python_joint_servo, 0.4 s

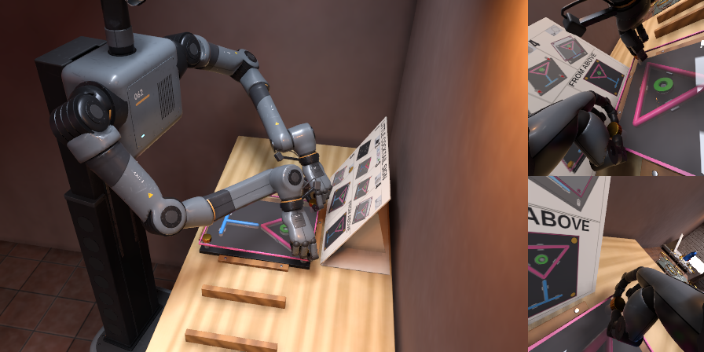R joints 35 5 -57 74 -3 -100 110, 554 -3 37, 0 1 -100, 63 -78 -1, 8, tips 17 30 107, 26 65 108, 6 44 65, -13 41 57. L joints 19 65 -52 112 43 -37 20, 517 212 36, -1 0 -100, -82 58 1, 9, tips 19 -28 107, 25 -62 108, 6 -44 65, -13 -41 58. Torso joints 784. Base. Camera 798 -937 1006, -29 75 -59, 93 37 1
right.servo_j([0.605, 0.081, -0.997, 1.292, -0.052, -1.754, 1.917])
right.gripper.move(0.008)
right.move_thumb(0.017, 0.030, 0.107)
right.move_index(0.026, 0.065, 0.108)
right.move_middle(0.006, 0.044, 0.065)
right.move_ring(-0.013, 0.041, 0.057)
left.servo_j([0.340, 1.128, -0.910, 1.946, 0.749, -0.644, 0.353])
left.gripper.move(0.009)
left.move_thumb(0.019, -0.028, 0.107)
left.move_index(0.025, -0.062, 0.108)
left.move_middle(0.006, -0.044, 0.065)
left.move_ring(-0.013, -0.041, 0.058)
torso.move(0.784)
base.move(0.000, 0.000, 0.000)

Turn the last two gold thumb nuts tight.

right.servo_j([0.618, 0.040, -0.976, 1.237, -0.057, -1.793, 1.974])
right.gripper.move(0.012)
right.move_thumb(0.017, 0.027, 0.108)
right.move_index(0.026, 0.067, 0.108)
right.move_middle(0.006, 0.044, 0.067)
right.move_ring(-0.013, 0.040, 0.058)
left.servo_j([0.395, 1.152, -0.949, 1.921, 0.880, -0.604, 0.217])
left.gripper.move(0.012)
left.move_thumb(0.017, -0.026, 0.107)
left.move_index(0.025, -0.064, 0.109)
left.move_middle(0.006, -0.044, 0.067)
left.move_ring(-0.013, -0.041, 0.060)
base.move(0.000, 0.000, -0.001)
